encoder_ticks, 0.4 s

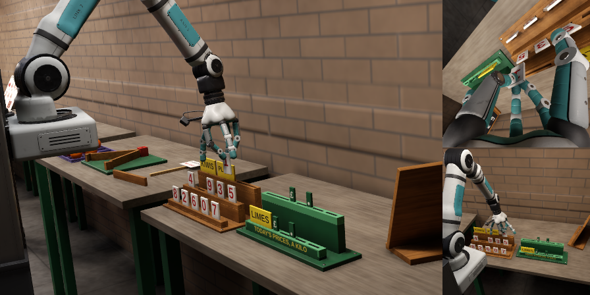R joints -9 30 116 -20 33 14, 537 31 204, 6 -18 -98, 98 20 3, 2, tips 0 -8 146, 88 -29 145, 6 8 146, -6 8 146, -92 -30 144. Torso joints 865. Base. Camera -36 -1619 585, 32 93 -20, 94 -34 -9
1944,2391,3373,1824,2422,2212,2,0,-8,146,88,-29,145,6,8,146,-6,8,146,-92,-30,144,865,0,0,2048

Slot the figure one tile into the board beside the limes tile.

2067,2403,3358,1766,2403,2140,7,0,13,130,89,-29,145,-7,-9,132,7,-9,132,-90,-30,145,865,0,0,2048
